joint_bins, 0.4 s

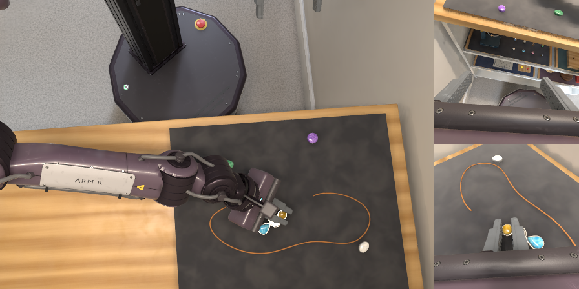R joints 26 45 -64 92 -3 -28 -122, 563 -133 32, 70 29 -65, 39 -92 0, 14. L joints -64 8 11 141 -38 -29 -169, 257 150 108, 55 -40 -73, -53 -85 7, 110. Torso joints 829. Base. Camera 433 -218 840, -9 10 -99, 67 74 2

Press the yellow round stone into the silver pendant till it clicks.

129 131 130 135 125 124 130 0 127 128 128 128 128 129 127 255 128 128 128 128
